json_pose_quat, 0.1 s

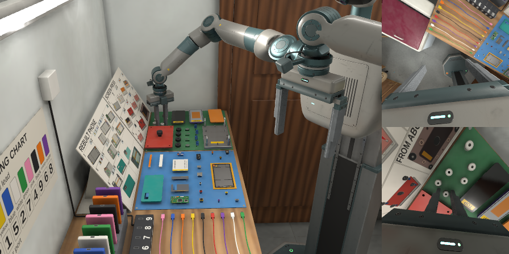R 263 -823 12, 0 0 -100, -99 12 0, 32. L 499 153 426, 0 0 -100, 0 -100 0, 128. Base. Camera 1152 577 843, -54 -70 -46, -79 62 -2
{"right": {"position": [0.263, -0.823, 0.012], "rotation": [0.000, -0.663, 0.749, -0.001], "gripper": 0.032}, "left": {"position": [0.499, 0.153, 0.426], "rotation": [0.000, -1.000, 0.000, 0.001], "gripper": 0.128}, "base": [0.000, 0.000, 0.000]}

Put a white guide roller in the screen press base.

{"right": {"position": [0.263, -0.822, 0.011], "rotation": [0.000, -0.663, 0.749, 0.000], "gripper": 0.000}, "left": {"position": [0.500, 0.152, 0.426], "rotation": [0.000, -1.000, -0.001, 0.001]}}
